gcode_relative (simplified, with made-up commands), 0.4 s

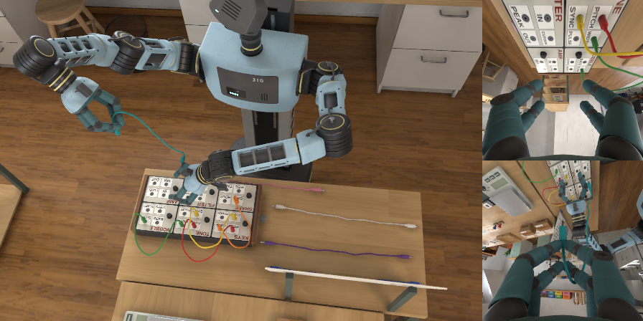R 501 -207 529, 15 65 -74, -97 22 -1, 1, tips 19 -8 131, 19 10 131, -19 6 130, -19 -5 131. L 483 -122 187, 9 -66 -74, 99 13 0, 57, tips 19 37 131, 19 -37 132, -19 -36 131, -19 36 131. Base. Camera 965 296 1383, -45 -19 -87, -26 96 -8

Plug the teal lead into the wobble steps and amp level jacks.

T1 G91 G1 X0.0 Y0.0 Z0.0 A0.0 B0.0 C0.0 S0.0
T2 G91 G1 X-0.3 Y0.2 Z0.2 A0.0 B0.0 C0.0 S56.8
